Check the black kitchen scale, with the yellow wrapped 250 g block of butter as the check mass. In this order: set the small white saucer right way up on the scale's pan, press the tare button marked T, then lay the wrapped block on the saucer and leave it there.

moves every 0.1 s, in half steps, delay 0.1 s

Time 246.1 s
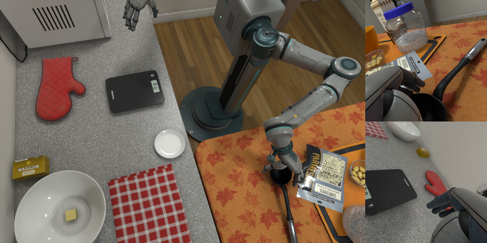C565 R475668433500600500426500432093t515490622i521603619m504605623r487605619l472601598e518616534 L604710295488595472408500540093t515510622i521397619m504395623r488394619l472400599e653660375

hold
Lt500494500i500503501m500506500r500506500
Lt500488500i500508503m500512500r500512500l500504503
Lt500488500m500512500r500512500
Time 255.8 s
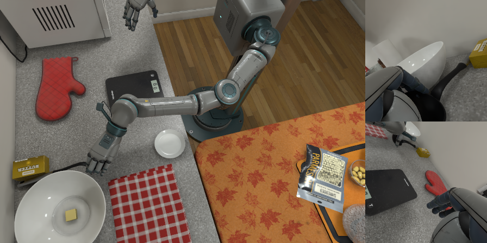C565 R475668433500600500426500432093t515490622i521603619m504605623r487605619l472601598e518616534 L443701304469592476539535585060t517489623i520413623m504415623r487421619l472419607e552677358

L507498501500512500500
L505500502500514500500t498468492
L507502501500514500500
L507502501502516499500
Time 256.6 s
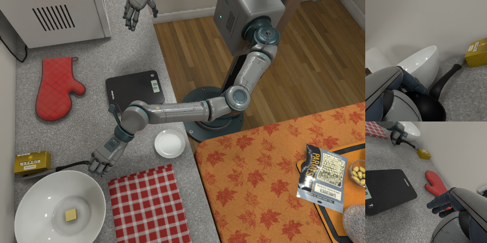C565 R475668433500600500426500432093t515490622i521603619m504605623r487605619l472601598e518616534 L446701304465592482553536577059t517489623i519414623m504416623r487421619l472419607e560677353

L506500499501514497500t495469492r502504500
L506500499501512497500
L504500500
hold
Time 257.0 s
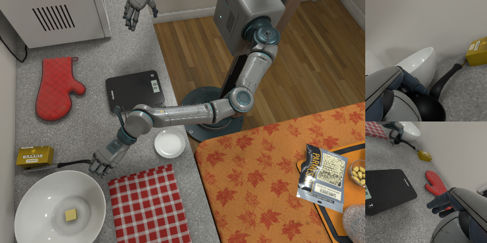C565 R475668433500600500426500432093t515490622i521603619m504605623r487605619l472601598e518616534 L447701304464592485559535573059t516489623i519414623m504415623r488421620l472419607e562677352

hold
L495490503493502494500
L491478504486504489500
L484466508480504485500t495469492i500517500
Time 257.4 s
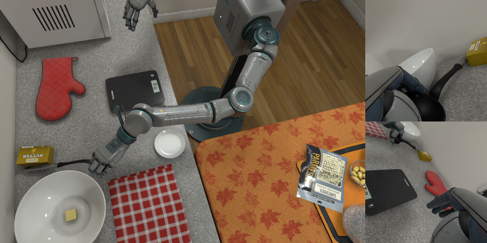C565 R476668433500600501426500432093t515490622i521603619m504605623r487605619l472601598e518616534 L446699304467592480561537570059t516489622i519414623m504415623r488420620l472419607e561676352

L479460508476504482500
L470460507476506482500
L467466504477506484500
L476478496484512490500
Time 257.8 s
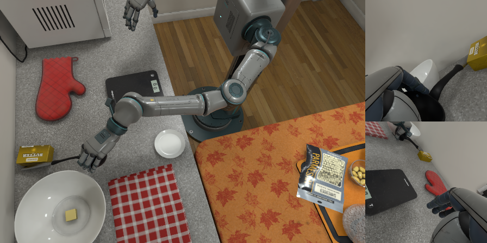C565 R475668433500600501426500432093t515490622i521603619m504605623r487605619l472601598e518616534 L441691304477591465567541562058t514489622i521415623m504415623r488420620l472419607e552671358

L488492488493518494500
L500500485499520498500
L502500490500522500500
Re498500501 L506502493499520498500e512510492
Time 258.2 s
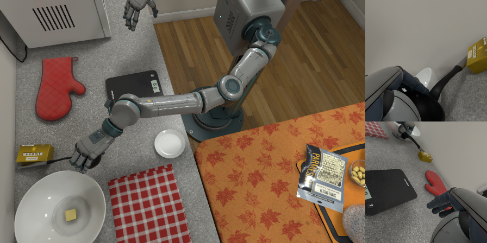C565 R475668433500600500426500432093t515490622i521603619m504605623r487605619l472601598e518616534 L439689302473590465575542550058t514489622i521415623m504415623r488420620l472419607e552671358

L505502497501520497500
L506502499501520497500
L507502497501518497500
L507502497501518497500
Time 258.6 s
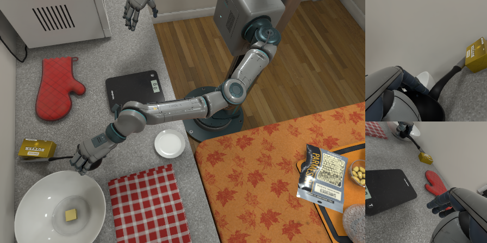C565 R475668433500600500426500432093t515490622i521603619m504605623r487605619l472601598e518616534 L440689301469590468581542540058t515488622i520415623m504415623r488420620l472419607e554672356

L508502498501518497500t498469492i499515500m501514498r500505500
L506502499501518497500
L506500499501516497500
L506500499501514497500
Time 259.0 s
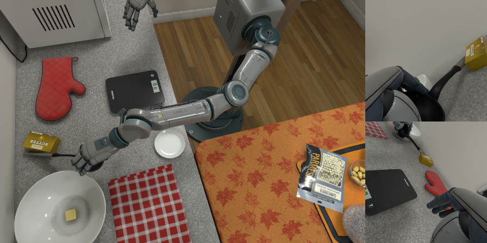C565 R475668433500600500426500432093t515490622i521603619m504605623r487605619l472601598e518616534 L442689301465590473586542530058t515488622i520415623m504416623r487420620l472419607e556673355

L504500500501512497500
hold
L501500502
hold
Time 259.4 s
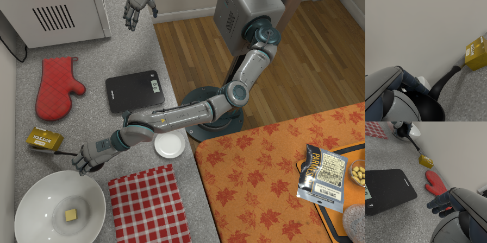C565 R475668433500600500426500432093t515490622i521603619m504605623r487605619l472601598e518616534 L442689300464590474587542526058t515488622i520415623m504416623r487420620l472419607e556673355

hold
L493502503497502499500
L484502508496502502500
L479502512495502503500
L482502508494502501500
L491502504496508500500
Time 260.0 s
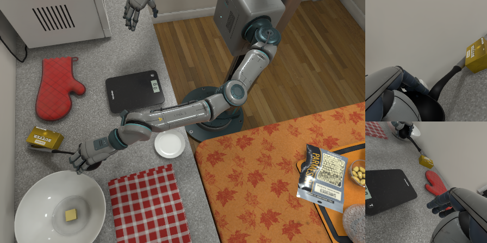C565 R475668433500600500426500432093t515490622i521603619m504605623r487605619l472601598e518616534 L439690302462588472586544524058t515488622i520415623m504416623r487420620l472419607e554673356

L497500504499512498500
L503502501499514498500
L504502500500516500500
L506502499501514497500
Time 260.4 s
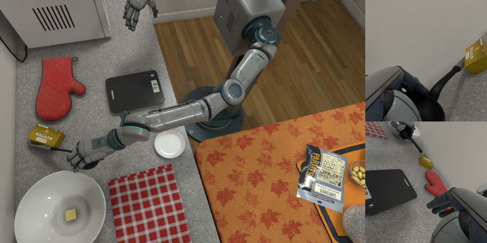C565 R475668433500600500426500432093t515490622i521603619m504605623r487605619l472601598e518616534 L438690302460588474588545516058t515488622i520415623m504416623r487420620l472419607e553673357

L506500504501514497500
L509498505499512498500
L511500504499512498500
L511500504500512500500
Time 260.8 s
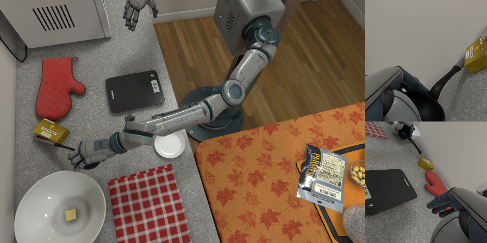C565 R475668433500600500426500432093t515490622i521603619m504605623r487605619l472601598e518616534 L439690303457588477589545508058t515488622i520415623m504416623r487420620l472419607e554674357

L511502504501510497500
L509502505500510496500
L506500504499510498500
L505502502
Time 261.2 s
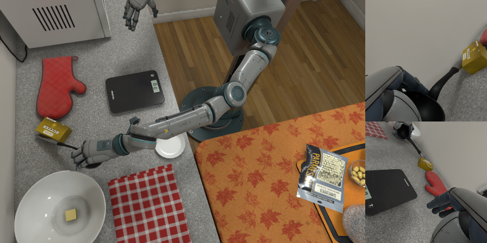C565 R475668433500600500426500432093t515490622i521603619m504605623r487605619l472601598e518616534 L441689303456587481589546502057t516488622i520415623m503416623r487421620l472419607e555674356

hold
hold
Lt496470492i501514500
Le501484497
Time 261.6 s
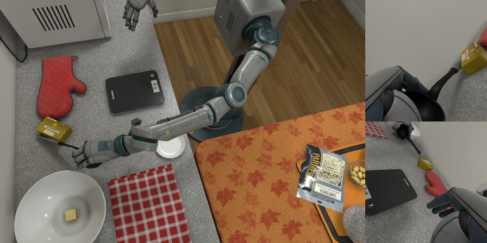C565 R475668433500600500426500432093t515490622i521603619m504605623r487605619l472601598e518616534 L441690303455587481589546501057t516488622i520415623m503416623r487421620l472419607e555675356

L501498502
Re499500498 Le502478499
L501500502
Re499500498 L502496499e502476499
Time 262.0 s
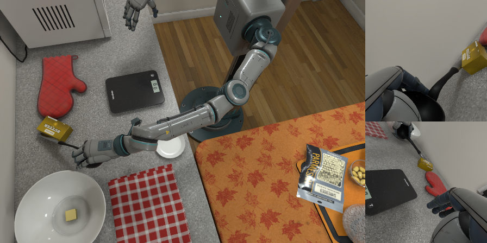C565 R475668433500600500426500432093t515490622i521603619m504605623r487605619l472601598e518616534 L441690304455587481589546501057t516488622i521416623m504416623r488421620l472419607e556671355

Le501474502
hold
L503498501e503482501
L501498502499502498500e501474502
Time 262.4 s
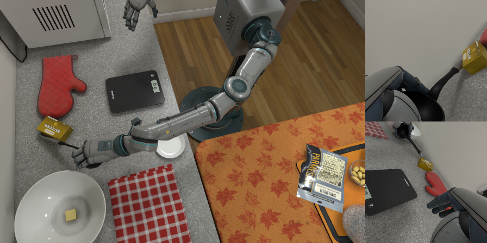C565 R475668433500600500427500432093t515490622i521603619m504605623r487605619l472601598e518617534 L441690304456588482589545502057t515488622i521416623m504416623r488421620l472419607e557666355

Le500474504
R502504510497498504500 L501496502500500500500
R506504526491496509500 L500494504505496502500
R511508541486492513500 L501490506510490507500
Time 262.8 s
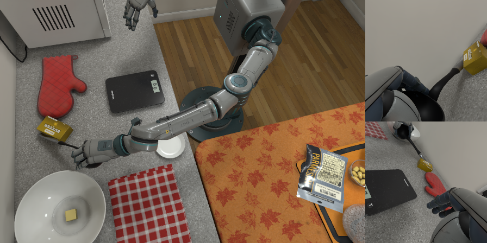C565 R476669435497600497428496431093t515490622i521603619m504605623r487605619l472601598e519617538 L441690304455588483589546504057t514488622i522416623m504415623r488420620l472419607e558663355

R513510551483490515500 L499486512514484511500
R515512555482488517500e513552593 L500482518519480513500
R515512555482488517500e506572594 L500480524519478513500
R514510549483490515500e506578583 L501480530518478509500t502470492i498513500
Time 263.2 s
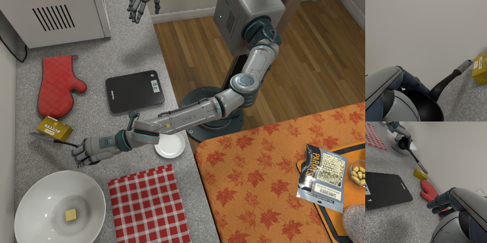C565 R478671446485597483435477427093t515490622i521603619m504605623r487605619l472602598e521629558 L441687308450586487583552523057t512488622i522416623m505415623r488419620l472419607e563657352

R511510541486492513500e509572566 L503482540517478503500
R509510533488494512500 L506482550517476499500
R505504520494496505500 L510480550515474495500t503470492m501515498e489394556
R501500506498498501500 L513478551515472495500e483398572
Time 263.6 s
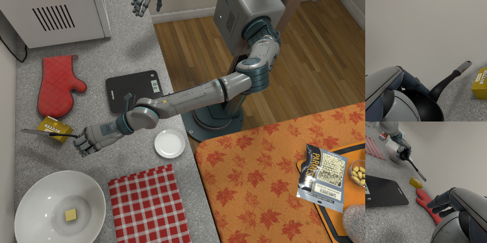C565 R480673453479594473441466427093t515490622i521603619m504605623r487605619l472602598e523641569 L442684318453588489577547543057t512488622i521416623m504415623r488419620l472419607e564638360

L513480551518468496500e481414577
L512482554521466497500t504470492
L506486555521468497500
L500490557522470499500
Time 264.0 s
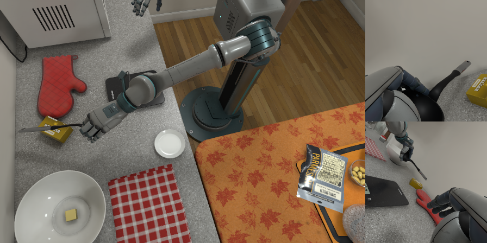C565 R480673452479594473442466426093t515490622i521603619m504605623r487605619l472602598e523641569 L445680329458590491565537566057t514488622i521416623m504415623r488420620l472419607e560623375

L491494557523472498500
L486494555524472500500
L486498555524472500500
L486496555525472502500
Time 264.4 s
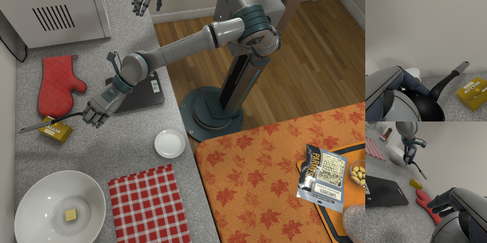C565 R480673452479594473442466426093t515490622i521603619m504605623r487605619l472602598e523641569 L442679342459591498549523584057t515488622i521416623m504415623r488420620l472419607e556619383

L486496555524474504500
L486496555524474504500
L487494552522474505500
L486496555523474507500
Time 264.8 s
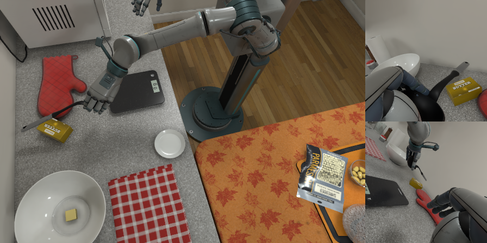C565 R480673452479594473442466426093t515490622i521603619m504605623r487605619l472602598e523641569 L439678354456590506529508595057t515487622i521416623m504415623r488421620l472419607e552619391

L485496553523474507500
L483498550521474508500
L479500545522472510500
L474500543522474510500
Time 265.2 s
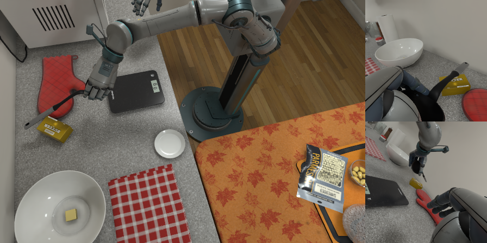C565 R480673452479594473442466426093t515490622i521603619m504605623r487605619l472602598e523641569 L435678365449586511509492599057t516487622i521416623m504415623r488421620l472419607e547620398

L472502544523474511500
L472504544523474511500
L472504544521474512500
L472502544519474513500e475522518
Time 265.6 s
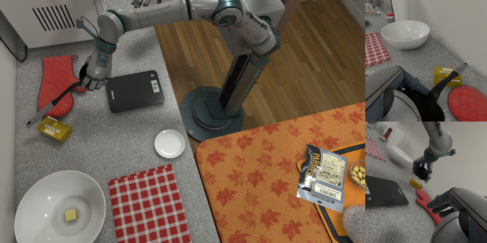C565 R480673452479594473442466426093t515490622i521603619m504605623r487605619l472602598e523641569 L429678374440579514490475596057t516487622i521416623m504415623r488421620l472419607e541624403

L473502541520474515500
L473502541520474515500
L473502541518474516500
L475502540517476517500
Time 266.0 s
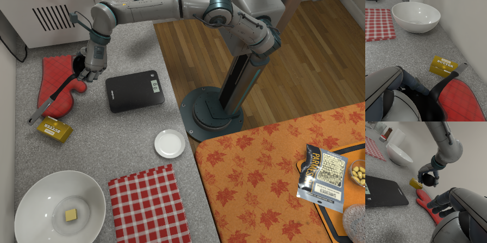C565 R480673452479594473442466426093t515490622i521603619m504605623r487605619l472602598e523641569 L422678383429570511474460588056t516487622i521416623m504415623r488421620l472419607e535630408

R501500502 L479502532512482512500
L486502522509486509500
L493500512505492506500
hold
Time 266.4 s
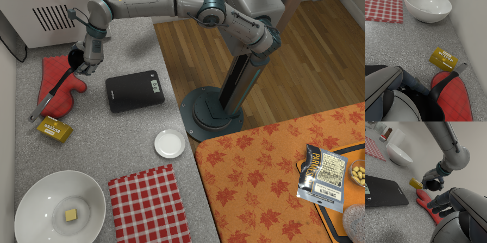C565 R480673453479594473442466426093t515490622i521603619m504605623r487605619l472602598e523641569 L418679388424564508467451581056t516487622i521416623m504415623r488421620l472419607e533633411

hold
L490508498500498500500
L481518498502496499500
L481528498504498498500
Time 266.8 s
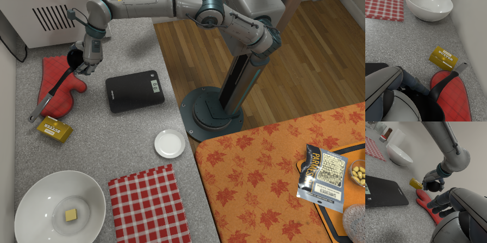C565 R480673453479594473442466426093t515490622i521603619m504605623r487605619l472602598e523641569 L417681388424564507466451580056t516487622i521416623m504415623r488421620l472419607e530637411

L487534500502498499500
R502500499 L496534500
L500530500
L500524500
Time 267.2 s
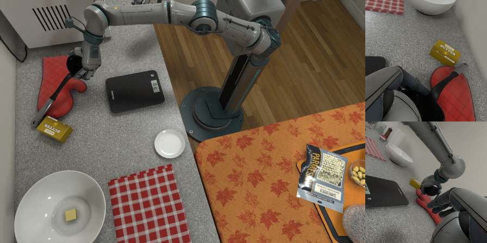C565 R480673452479594473442466426093t515490622i521603619m504605623r487605619l472602598e523641569 L415688387424565507465450579056t516487622i521416623m504415623r488421620l472419607e528642411

L500520500
L500514500500496500500
L503504501500492500500
L505500502500490500500
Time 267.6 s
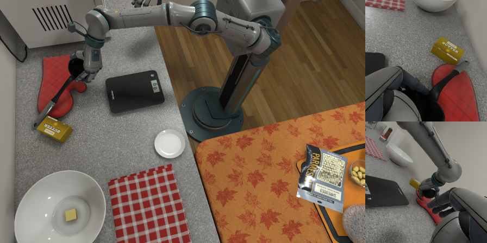C565 R480673452479594473442466426093t515490622i521603619m504605623r487605619l472602598e523641569 L415691387424565505463450578056t516487622i521416623m504415623r488421620l472419607e528643412

L506500499499490498500
L510500498498490496500
L513500494497492495500
L517500494497492493500
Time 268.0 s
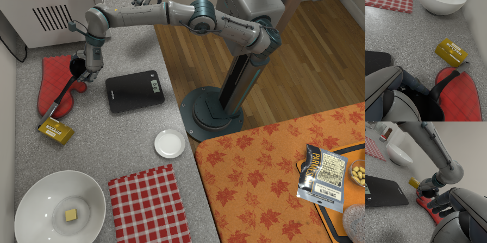C565 R480673453479594473442466426093t515490622i521603619m504605623r487605619l472602598e523641569 L417691386425566499457452576056t515487622i521416623m505415623r488421620l472419607e528643413

L518500496496490491500e499506516
L519498498496490491500e498506525
L521498497498490490500e504500522
L529498491498494490500e511478515
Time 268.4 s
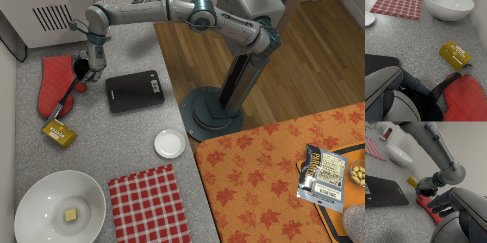C565 R480673453479594473442466426093t515490622i521603619m504605623r487605619l472602598e523641569 L421691385430571492449457575054t514485622i521418624m505415623r488420620l472419607e528643417

L537498485497498493500m500516498r500506499e520458510
L543498482497500495500t502476495
L543498484i499509499r500503500
L544500481
